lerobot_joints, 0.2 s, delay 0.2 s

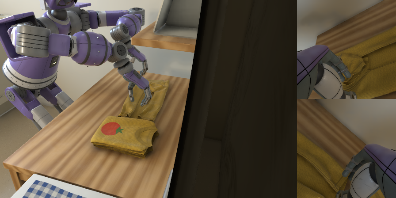R joints 140 40 -115 107 70 -55 62, 566 -107 87, -9 -3 -100, 97 23 -10, 30, tips 15 24 124, 21 69 125, 4 70 125, -12 70 121. L joints 126 47 -95 134 59 -97 109, 447 132 92, -9 -4 -99, -92 -39 10, 30, tips 15 -24 125, 21 -69 125, 4 -70 125, -13 -70 122. Torso joints 324. Base. Camera 939 -919 592, -32 81 -49, 92 39 3
{"right_j1.pos": 140.3, "right_j2.pos": 39.8, "right_j3.pos": -115.3, "right_j4.pos": 106.5, "right_j5.pos": 69.7, "right_j6.pos": -55.1, "right_j7.pos": 62.4, "right_grip.pos": 32, "right_thumb_x.pos": 15.2, "right_thumb_y.pos": 24.3, "right_thumb_z.pos": 124.4, "right_index_x.pos": 20.8, "right_index_y.pos": 69.3, "right_index_z.pos": 125.3, "right_middle_x.pos": 4.2, "right_middle_y.pos": 69.9, "right_middle_z.pos": 125.3, "right_ring_x.pos": -12.1, "right_ring_y.pos": 69.9, "right_ring_z.pos": 121.3, "left_j1.pos": 125.9, "left_j2.pos": 46.5, "left_j3.pos": -95.5, "left_j4.pos": 133.8, "left_j5.pos": 59.3, "left_j6.pos": -96.7, "left_j7.pos": 109.5, "left_grip.pos": 32, "left_thumb_x.pos": 14.9, "left_thumb_y.pos": -24.2, "left_thumb_z.pos": 124.6, "left_index_x.pos": 20.9, "left_index_y.pos": -69.3, "left_index_z.pos": 125.5, "left_middle_x.pos": 3.8, "left_middle_y.pos": -69.6, "left_middle_z.pos": 125.5, "left_ring_x.pos": -12.5, "left_ring_y.pos": -69.7, "left_ring_z.pos": 121.5, "t1.pos": 323.6, "forward.pos": 0.0, "left.pos": 0.0, "turn_left.pos": 0.0}

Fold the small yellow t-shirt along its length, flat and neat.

{"right_j1.pos": 140.3, "right_j2.pos": 39.7, "right_j3.pos": -115.2, "right_j4.pos": 106.4, "right_j5.pos": 69.9, "right_j6.pos": -55.3, "right_j7.pos": 62.3, "right_grip.pos": 37, "right_thumb_x.pos": 15.2, "right_thumb_y.pos": 20.8, "right_thumb_z.pos": 124.4, "right_index_x.pos": 20.8, "right_index_y.pos": 72.8, "right_index_z.pos": 125.2, "right_middle_x.pos": 4.2, "right_middle_y.pos": 72.9, "right_middle_z.pos": 125.3, "right_ring_x.pos": -12.1, "right_ring_y.pos": 73.4, "right_ring_z.pos": 121.3, "left_j1.pos": 125.9, "left_j2.pos": 46.6, "left_j3.pos": -95.5, "left_j4.pos": 133.8, "left_j5.pos": 59.2, "left_j6.pos": -96.6, "left_j7.pos": 109.2, "left_grip.pos": 36, "left_thumb_x.pos": 14.9, "left_thumb_y.pos": -21.2, "left_thumb_z.pos": 124.6, "left_index_x.pos": 20.9, "left_index_y.pos": -72.3, "left_index_z.pos": 125.5, "left_middle_x.pos": 3.8, "left_middle_y.pos": -72.6, "left_middle_z.pos": 125.5, "left_ring_x.pos": -12.5, "left_ring_y.pos": -73.2, "left_ring_z.pos": 121.5, "t1.pos": 323.6, "forward.pos": 0.1, "left.pos": 0.0, "turn_left.pos": 0.0}
